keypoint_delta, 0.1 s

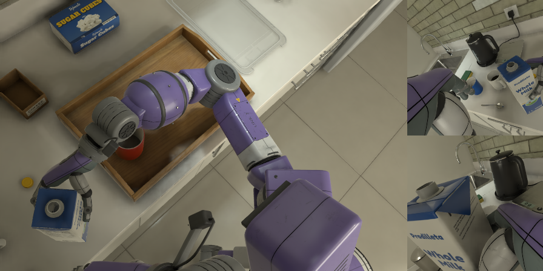R -146 786 120, 8 57 -82, -100 5 -6, 62, tips 14 8 124, 21 85 125, 4 86 125, -13 85 122. L -30 600 2, 0 100 0, 100 0 0, 96, tips 15 12 123, 21 -106 124, 4 -106 125, -13 -107 122. Camera 1868, 16 92 37, 99 -17 0

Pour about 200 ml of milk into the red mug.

R501499501485501499514499500t502521498i500489499m500493499r500497500 L500500500
